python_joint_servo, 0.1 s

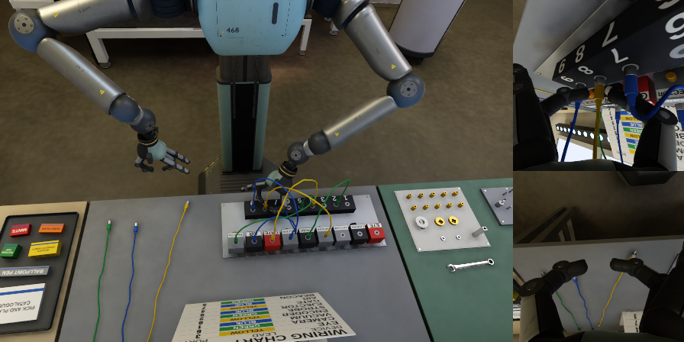R joints 73 75 -114 128 -54 -31 43, 322 -335 118, 10 0 -100, -2 100 0, 27, tips 0 -23 129, 23 103 129, 0 22 130, -23 103 129. L joints 62 38 -117 105 -7 -32 -9, 460 36 59, 39 -46 -80, 73 69 -4, 22, tips 0 21 129, 23 -95 136, 0 -19 130, -23 -99 132. Torso joints 846. Base. Camera 972 -95 1049, -56 10 -83, 10 99 5
right.servo_j([1.274, 1.303, -1.987, 2.229, -0.944, -0.543, 0.752])
right.gripper.move(0.027)
right.move_thumb(0.000, -0.023, 0.129)
right.move_index(0.023, 0.103, 0.129)
right.move_middle(0.000, 0.022, 0.130)
right.move_ring(-0.023, 0.103, 0.129)
left.servo_j([1.080, 0.662, -2.039, 1.832, -0.120, -0.553, -0.157])
left.gripper.move(0.022)
left.move_thumb(0.000, 0.021, 0.129)
left.move_index(0.023, -0.095, 0.136)
left.move_middle(0.000, -0.019, 0.130)
left.move_ring(-0.023, -0.099, 0.132)
torso.move(0.846)
base.move(0.000, 0.000, 0.000)

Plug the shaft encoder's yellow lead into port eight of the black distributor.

right.servo_j([1.274, 1.303, -1.987, 2.229, -0.944, -0.542, 0.752])
right.move_thumb(0.000, -0.023, 0.128)
right.move_middle(0.000, 0.022, 0.131)
left.servo_j([1.080, 0.661, -2.039, 1.831, -0.120, -0.551, -0.156])
left.gripper.move(0.029)
left.move_thumb(0.000, 0.025, 0.129)
left.move_index(0.023, -0.098, 0.132)
left.move_middle(0.000, -0.021, 0.130)
left.move_ring(-0.023, -0.103, 0.129)
